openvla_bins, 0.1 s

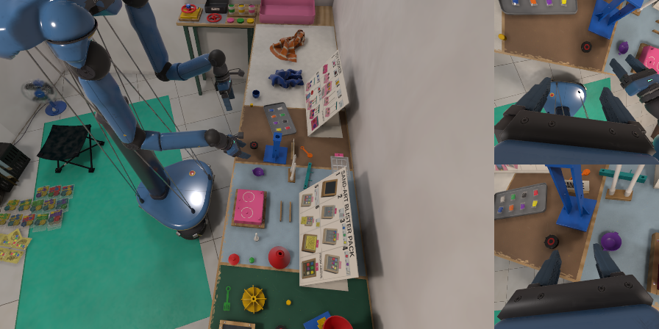R -10 -69 1340, 63 21 75, 31 82 -49, 62. L -83 -308 1334, 22 70 68, -8 71 -70, 94. Base. Camera 1191, -3 -55 -84

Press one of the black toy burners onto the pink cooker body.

135 118 142 126 125 121 168 128 128 128 128 128 128 255 128 128 128
